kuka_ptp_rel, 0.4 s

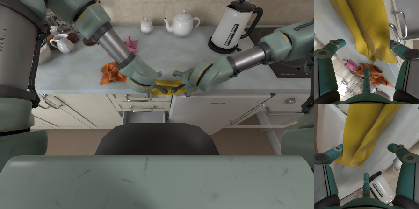R joints 102 34 -121 136 69 -93 141, 484 -147 939, 62 0 -79, 79 0 62, 108, tips 0 -60 147, 54 32 147, -54 31 147. L joints 118 3 -137 128 -153 74 -60, 484 44 934, 62 0 -79, -79 0 -62, 106, tips 0 60 147, 55 -32 147, -53 -30 147. Torso joints 367. Base. Head 0 60. Camera 93 -1 1384, 50 0 -87, 0 -100 0

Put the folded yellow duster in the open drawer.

R: PTP_REL {A1 0.64, A2 -0.01, A3 0.08, A4 1.04, A5 0.83, A6 -0.72, A7 0.85}
R: GRIP(97.6)
R: SET_thumb({thumb_x 0.0, thumb_y 2.3, thumb_z 0.0})
R: SET_index({index_x -3.4, index_y -1.5, index_z -0.1})
R: SET_middle({middle_x 2.9, middle_y -1.6, middle_z 0.0})
L: PTP_REL {A1 1.04, A2 0.05, A3 0.65, A4 1.17, A5 0.72, A6 0.43, A7 0.07}
L: GRIP(96.1)
L: SET_thumb({thumb_x 0.0, thumb_y -3.0, thumb_z 0.0})
L: SET_index({index_x -2.3, index_y 1.4, index_z 0.0})
L: SET_middle({middle_x 5.0, middle_y 3.4, middle_z 0.0})
